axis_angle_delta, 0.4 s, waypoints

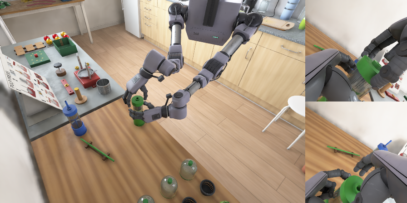R 679 -176 177, 1 0 -100, 80 -59 1, 74, tips 15 3 124, 25 91 126, 5 91 125, -11 40 65, -27 38 59. L 673 -186 121, -23 -95 -19, -97 24 -1, 68, tips 15 -5 124, 24 -87 125, 5 -88 125, -11 -40 65, -27 -38 59. Base. Camera 1183 151 762, -64 -31 -70, -43 90 0

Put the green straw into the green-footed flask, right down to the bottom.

right position: 0.0 0.0 0.1; gripper: 7.4; thumb: 0.0 -0.1 0.0; index: 0.0 0.0 0.0; middle: 0.0 0.1 0.0; ring: 0.0 0.0 0.1; little: 0.0 0.0 0.0
left position: 0.4 2.7 0.5; rotation: -0.23 0.15 0.96 1.7; gripper: 8.3; thumb: 0.0 0.7 0.0; index: 0.1 -0.9 0.0; middle: 0.0 -0.8 0.0; ring: 0.0 0.0 -0.1; little: 0.0 0.0 0.0
base: 0.0 0.0 0.0
